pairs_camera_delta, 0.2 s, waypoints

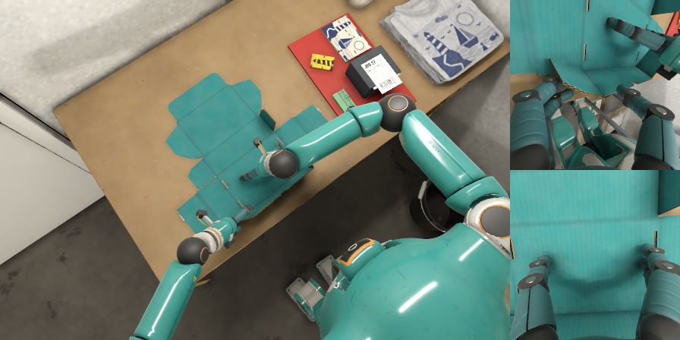R 22 -22 1135, -21 -4 98, 78 -61 14, 126, tips 0 -75 146, 12 74 147, -12 76 145. L -34 135 1038, 46 -23 86, 56 -68 -48, 64, tips 0 41 145, 12 -41 146, -12 -40 146. Base. Camera 1112, 0 -25 -97

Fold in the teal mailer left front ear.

R: position x=+2 y=+2 z=+13 rotation rx=-0.3 ry=+0.4 rz=-0.1 grip=-8 thumb thumb_x=+0 thumb_y=+1 thumb_z=+0 index index_x=+0 index_y=+0 index_z=+0 middle middle_x=+0 middle_y=-9 middle_z=+4 | L: position x=+4 y=-31 z=+1 rotation rx=+0.5 ry=+2.5 rz=+7.6 grip=-1 thumb thumb_x=+0 thumb_y=+0 thumb_z=+0 index index_x=+0 index_y=+1 index_z=+1 middle middle_x=+0 middle_y=+0 middle_z=+0
